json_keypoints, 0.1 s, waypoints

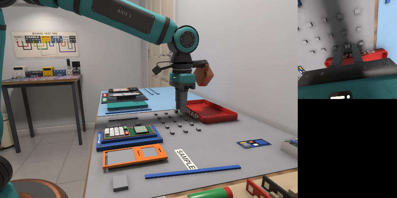R 729 30 34, 0 0 -100, -11 99 0, 26. Camera 547 -539 211, 12 96 -24, 99 -13 -2
{"arm": {"points": [729.2, 29.9, 154.2, 731.5, 6.9, 34.3, 726.6, 52.5, 34.2]}}

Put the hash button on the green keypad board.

{"arm": {"points": [729.5, 29.8, 144.3, 731.6, 7.0, 24.3, 726.5, 52.5, 24.3]}}
